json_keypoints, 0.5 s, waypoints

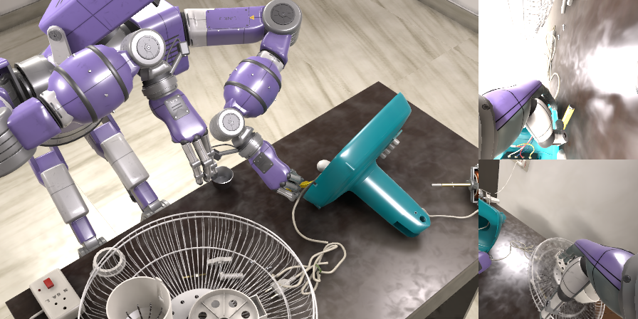R 489 43 285, 0 0 -100, 100 0 0, 96, tips 15 -12 123, 21 106 124, 4 106 125, -13 107 122. L 506 298 23, 21 67 -71, -95 30 0, 12, tips 17 -28 106, 18 -66 108, 6 -43 75, -10 -40 66. Camera 1203 -369 1143, -55 40 -73, 61 79 -3
{"right": {"points": [488.8, 43.4, 404.5, 430.9, 43.4, 284.5, 546.9, 43.4, 284.6], "thumb": [14.9, -12.0, 123.1], "index": [21.1, 105.6, 124.2], "middle": [3.9, 106.3, 125.3], "ring": [-12.6, 106.7, 121.6]}, "left": {"points": [481.0, 217.4, 109.1, 490.8, 302.3, 23.4, 521.3, 292.8, 23.4], "thumb": [17.2, -27.7, 106.4], "index": [17.6, -66.0, 107.6], "middle": [6.0, -43.3, 74.7], "ring": [-9.8, -40.2, 66.3]}}

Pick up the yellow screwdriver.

{"right": {"points": [488.7, 43.6, 404.5, 430.8, 43.5, 284.5, 546.8, 43.6, 284.6]}, "left": {"points": [480.8, 220.7, 100.2, 489.4, 302.6, 11.4, 520.3, 292.9, 11.4], "thumb": [17.3, -27.6, 106.4], "index": [17.4, -66.3, 107.0], "middle": [6.0, -43.2, 74.7], "ring": [-9.9, -40.0, 66.8]}}
